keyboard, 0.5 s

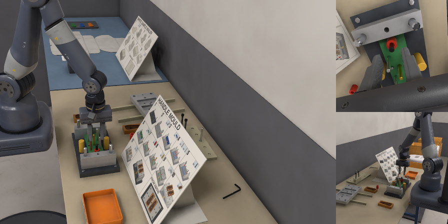R -211 771 1134, 0 100 0, -95 0 -32, 32. Base. Camera 899, 4 49 87, 100 -7 0

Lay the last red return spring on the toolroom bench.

> d1 f31 s1
